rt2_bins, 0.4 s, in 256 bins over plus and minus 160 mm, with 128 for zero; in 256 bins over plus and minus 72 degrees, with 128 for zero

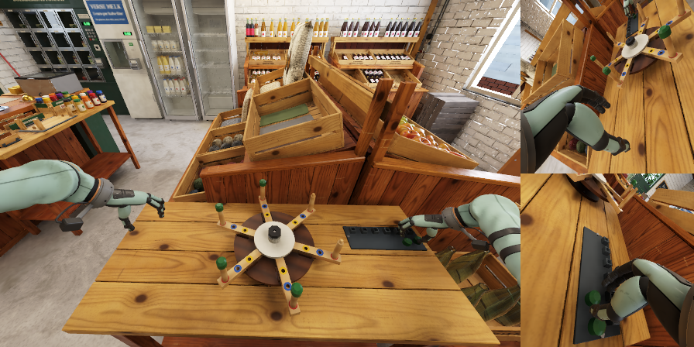R 511 -492 863, 0 0 -100, 57 82 0, 34, tips 13 16 104, 17 63 105, 3 62 105. L 452 303 1012, 0 0 -100, -63 77 0, 58, tips 13 -3 105, 18 -75 105, 3 -75 105. Base. Head 1 32. Camera 134 1 1412, 79 1 -61, 1 -100 0

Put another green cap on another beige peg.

0 128 129 128 128 128 128 148 128 128 128 128 128 128 128 128 128 128 128 128 128 128 128 68 128 128 128 128 128 128 128 128 128 128 128 128 128 128
